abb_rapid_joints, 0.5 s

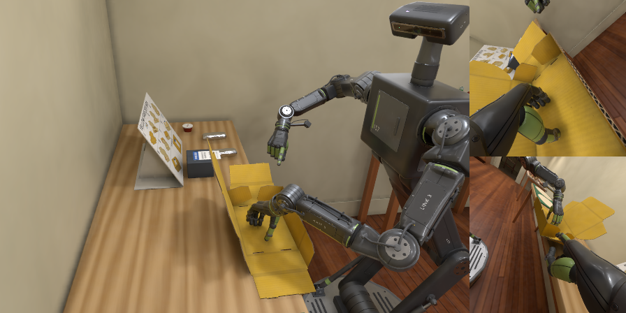R joints -35 73 11 109 121 -46 -79, 325 -328 862, 11 21 -97, 42 87 24, 0, tips 31 81 90, 27 144 96, 5 40 64, -10 37 59, -21 38 54. L joints 38 27 -55 94 57 -58 -37, 471 29 819, 22 2 -98, -17 99 -2, 58, tips 15 -10 125, 21 -83 126, 4 -83 125, -12 -84 122, -28 -86 109. Torso joints 455. Base. Camera 714 904 1565, -14 -87 -47, -99 15 2
T_ROB_R: MoveAbsJ [-35.3,73.0,10.6,108.9,120.7,-45.9,-78.6], vmax, fine, tool0;
T_ROB_R: g_MoveTo 0.0;
T_ROB_R: Set_thumb [31.2,81.1,90.2];
T_ROB_R: Set_index [26.8,143.8,96.1];
T_ROB_R: Set_middle [5.5,40.4,63.6];
T_ROB_R: Set_ring [-9.7,37.3,58.5];
T_ROB_R: Set_little [-21.1,37.5,54.4];
T_ROB_L: MoveAbsJ [38.1,26.8,-55.0,93.9,56.9,-57.9,-37.3], vmax, fine, tool0;
T_ROB_L: g_MoveTo 57.6;
T_ROB_L: Set_thumb [14.7,-10.2,124.6];
T_ROB_L: Set_index [20.9,-83.2,125.8];
T_ROB_L: Set_middle [4.0,-82.5,125.3];
T_ROB_L: Set_ring [-12.4,-83.8,121.8];
T_ROB_L: Set_little [-27.6,-85.7,109.2];
Set_torso [454.6];
Set_base [0.0,0.0,0.0];

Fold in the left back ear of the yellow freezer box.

T_ROB_R: MoveAbsJ [-34.5,71.9,11.4,108.3,120.2,-48.1,-78.1], vmax, fine, tool0;
T_ROB_R: Set_thumb [31.1,81.2,90.2];
T_ROB_R: Set_index [26.9,145.3,93.9];
T_ROB_R: Set_middle [5.5,39.9,64.0];
T_ROB_R: Set_ring [-9.8,37.2,58.4];
T_ROB_R: Set_little [-20.7,37.5,54.5];
T_ROB_L: MoveAbsJ [37.4,26.7,-55.4,92.9,56.5,-57.4,-37.7], vmax, fine, tool0;
T_ROB_L: g_MoveTo 42.7;
T_ROB_L: Set_thumb [19.7,-14.2,124.5];
T_ROB_L: Set_index [21.0,-81.3,126.0];
T_ROB_L: Set_middle [4.0,-83.1,125.2];
T_ROB_L: Set_ring [-12.4,-83.9,121.7];
T_ROB_L: Set_little [-27.5,-85.1,108.7];
